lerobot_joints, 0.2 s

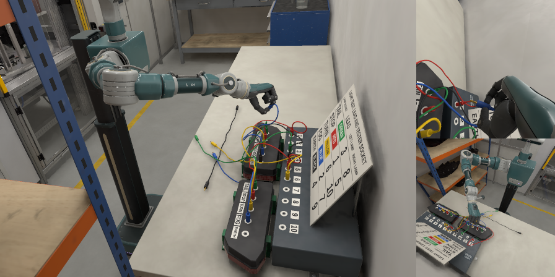R joints 109 49 -118 97 76 -16 -5, 672 -119 214, 56 0 -83, 44 85 29, 1, tips 18 35 106, 19 56 108, 7 45 63, -11 43 56, -22 42 51. Torso joints 714. Base. Camera 780 -1138 788, -28 79 -55, 96 27 -10
{"j1.pos": 109.2, "j2.pos": 49.2, "j3.pos": -118.4, "j4.pos": 97.1, "j5.pos": 76.1, "j6.pos": -16.1, "j7.pos": -5.4, "grip.pos": 1, "thumb_x.pos": 18.4, "thumb_y.pos": 35.2, "thumb_z.pos": 105.5, "index_x.pos": 18.9, "index_y.pos": 56.2, "index_z.pos": 107.8, "middle_x.pos": 6.6, "middle_y.pos": 45.3, "middle_z.pos": 62.5, "ring_x.pos": -10.5, "ring_y.pos": 42.8, "ring_z.pos": 55.6, "little_x.pos": -22.1, "little_y.pos": 42.3, "little_z.pos": 50.7, "t1.pos": 714.2, "forward.pos": 0.0, "left.pos": 0.0, "turn_left.pos": 0.0}

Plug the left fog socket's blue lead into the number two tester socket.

{"j1.pos": 104.3, "j2.pos": 46.0, "j3.pos": -112.2, "j4.pos": 86.9, "j5.pos": 97.0, "j6.pos": -17.2, "j7.pos": -35.7, "grip.pos": 0, "thumb_x.pos": 20.2, "thumb_y.pos": 52.4, "thumb_z.pos": 95.4, "index_x.pos": 22.0, "index_y.pos": 39.7, "index_z.pos": 96.7, "middle_x.pos": 6.6, "middle_y.pos": 45.3, "middle_z.pos": 62.2, "ring_x.pos": -10.3, "ring_y.pos": 42.7, "ring_z.pos": 55.5, "little_x.pos": -21.7, "little_y.pos": 42.2, "little_z.pos": 50.8, "t1.pos": 714.7, "forward.pos": 0.0, "left.pos": 0.1, "turn_left.pos": 0.0}
